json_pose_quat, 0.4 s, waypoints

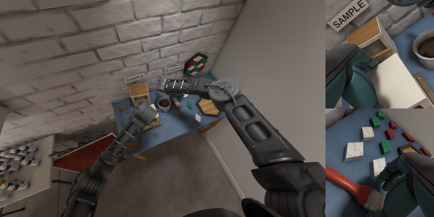R 621 -297 32, -5 0 -100, -6 -100 0, 48, tips 15 15 124, 24 78 125, 6 78 125, -10 40 66. L 528 -49 138, -3 0 -100, -100 0 3, 89, tips 16 5 125, 21 -99 126, 4 -99 125, -12 -99 122. Camera 220 -25 737, 44 -18 -88, -38 -93 0
{"right": {"position": [0.621, -0.297, 0.032], "rotation": [0.001, 0.999, -0.031, -0.024], "gripper": 0.048, "thumb": [0.015, 0.015, 0.124], "index": [0.024, 0.078, 0.125], "middle": [0.006, 0.078, 0.125], "ring": [-0.010, 0.040, 0.066]}, "left": {"position": [0.528, -0.049, 0.138], "rotation": [0.009, 0.705, -0.709, -0.012], "gripper": 0.089, "thumb": [0.016, 0.005, 0.125], "index": [0.021, -0.099, 0.126], "middle": [0.004, -0.099, 0.125], "ring": [-0.012, -0.099, 0.122]}}

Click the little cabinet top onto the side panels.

{"right": {"position": [0.621, -0.296, 0.032], "middle": [0.006, 0.079, 0.125]}, "left": {"position": [0.527, -0.048, 0.125], "rotation": [0.009, 0.706, -0.708, -0.014], "gripper": 0.073, "thumb": [0.018, -0.049, 0.119], "index": [0.020, -0.068, 0.126], "middle": [0.004, -0.084, 0.125], "ring": [-0.012, -0.092, 0.123]}}
